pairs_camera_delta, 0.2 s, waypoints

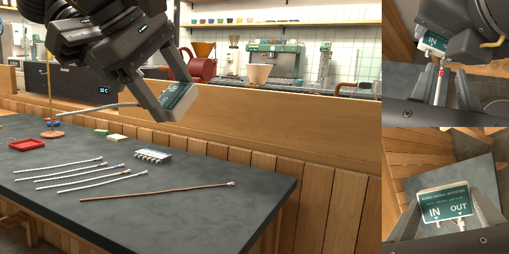R -26 -44 448, 50 74 45, -48 66 -58, 69. L -98 -74 464, 71 69 -14, -53 39 -75, 30. Camera 352, 4 -97 -23

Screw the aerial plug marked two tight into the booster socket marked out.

R: position x=+27 y=+15 z=+11 rotation rx=-1.7 ry=-2.7 rz=-0.2 grip=-10 | L: position x=-25 y=-13 z=+12 rotation rx=-0.1 ry=+0.0 rz=+0.0
